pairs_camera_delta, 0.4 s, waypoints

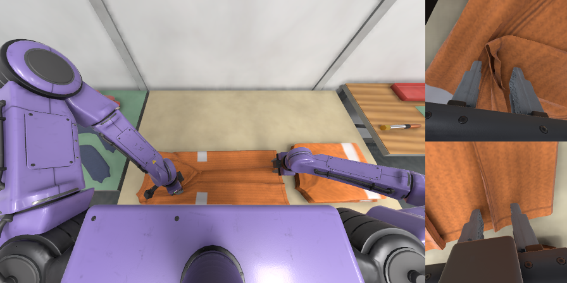R 310 122 698, 0 27 96, 0 -96 27, 40. L -160 207 648, 3 51 86, -50 -74 46, 41. Base. Head 0 62. Camera 1500, 0 -47 -88

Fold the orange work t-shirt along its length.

R: position x=+0 y=+34 z=-17 rotation rx=-11.2 ry=+0.0 rz=+0.1 grip=-1 | L: position x=+18 y=+26 z=-19 rotation rx=-11.0 ry=+5.3 rz=-2.8 grip=-1 | head pan=-0.1 tilt=+0.0
